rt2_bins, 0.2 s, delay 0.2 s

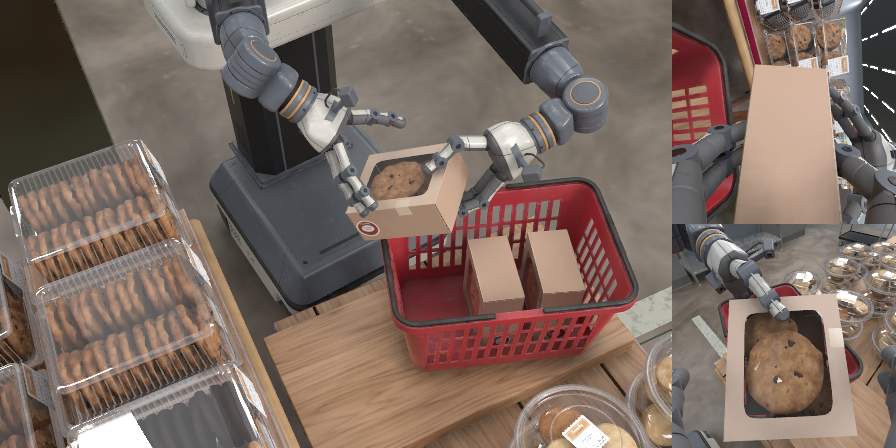R 620 -178 411, 60 53 -60, 66 -75 0, 126, tips 0 -91 136, 12 89 137, -12 89 137. L 681 -119 380, -15 -94 -30, -30 -24 92, 61, tips 0 42 146, 12 -36 147, -12 -36 147. Camera 1309 -607 1256, -58 28 -77, 51 86 -7

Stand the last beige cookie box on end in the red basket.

0 117 100 142 128 128 128 0 128 128 128 128 128 128 128 128 128 130 127 131 151 111 136 162 128 128 128 128 128 128 128 128 128
